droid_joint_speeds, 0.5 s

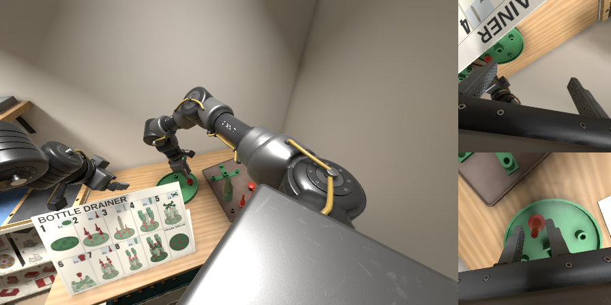R joints 93 24 -131 63 -70 21 91, 573 -380 102, -21 -16 -97, -61 79 0, 34. L joints 118 -8 -123 87 -35 0 106, 607 -119 315, 44 -37 -82, 90 17 40, 110. Torso joints 855. Base. Head -55 41. Camera 99 -69 709, 43 -61 -66, -82 -58 0

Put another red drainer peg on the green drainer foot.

[0.04, 0.00, 0.01, 0.01, -0.04, 0.02, 0.00, 0.69, 0.00, 0.00, 0.00, 0.00, 0.00, 0.00, 0.00, 0.00, 0.000, 0.000, 0.000, 0.000, 0.00, 0.00]
